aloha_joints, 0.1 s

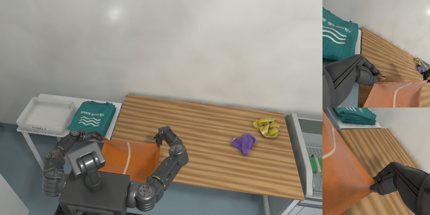R joints 83 30 -114 59 101 -41 8, 631 -195 149, -27 -1 -96, 90 35 -26, 0, tips 13 31 105, 19 42 106, 2 37 105, -10 38 102, -23 73 92. L joints 49 32 -60 38 138 -51 -4, 631 194 146, -11 -95 -29, -94 1 33, 0, tips 10 -36 104, 18 -41 105, 4 -43 105, -11 -38 102, -24 -40 92. Torso joints 850. Base. Camera -454 -319 1651, 69 7 -72, 14 -99 3
[0.860, 0.550, -1.041, 0.656, 2.415, -0.885, -0.064, 0.00, 0.010, -0.036, 0.104, 0.018, -0.041, 0.105, 0.004, -0.043, 0.105, -0.011, -0.038, 0.102, -0.024, -0.040, 0.092, 1.451, 0.518, -1.984, 1.029, 1.767, -0.718, 0.142, 0.00, 0.013, 0.031, 0.105, 0.019, 0.042, 0.106, 0.002, 0.037, 0.105, -0.010, 0.038, 0.102, -0.023, 0.073, 0.092, 0.850, 0.000, 0.000, 0.000]

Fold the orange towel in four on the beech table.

[0.894, 0.543, -1.062, 0.625, 2.401, -0.910, -0.011, 0.00, 0.017, -0.067, 0.085, 0.015, -0.022, 0.096, 0.004, -0.033, 0.100, -0.011, -0.039, 0.102, -0.023, -0.041, 0.092, 1.451, 0.502, -1.961, 0.991, 1.786, -0.739, 0.104, 0.00, 0.018, 0.064, 0.087, 0.015, 0.023, 0.097, 0.005, 0.030, 0.101, -0.011, 0.038, 0.103, -0.023, 0.073, 0.093, 0.850, 0.000, 0.000, 0.000]
